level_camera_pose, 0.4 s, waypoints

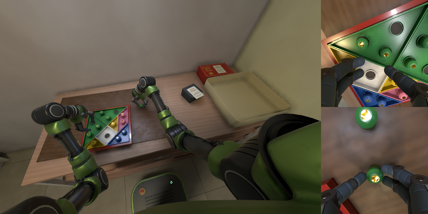R -145 678 524, 0 100 0, 99 0 -13, 24, tips 0 -22 145, 12 20 147, -12 19 147. L -406 593 312, 0 100 0, 27 0 96, 33, tips 0 25 145, 12 -25 146, -12 -25 147. Base. Camera 714, 0 80 60, 100 0 0
R464670381500600500599500487024t500500500i500500500m500500500 L399648328500600500527500596033t500500500i500500500m500500500 B500500500

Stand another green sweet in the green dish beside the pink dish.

R464667381500600500599500488007t500505499i500496498m500496499 Lm500501500
